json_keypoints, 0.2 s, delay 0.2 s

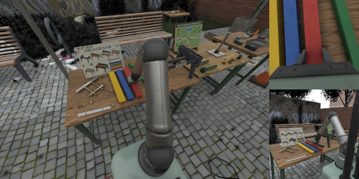R 620 -109 36, 43 -1 -90, -2 -100 0, 50. Camera 6 120 679, 62 -25 -75, -37 -93 0
{"arm": {"points": [568.6, -108.0, 144.7, 620.7, -74.3, 36.2, 619.3, -144.1, 36.3]}}

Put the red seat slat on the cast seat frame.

{"arm": {"points": [566.8, -116.3, 251.7, 620.5, -88.4, 143.9, 617.8, -148.0, 143.7]}}
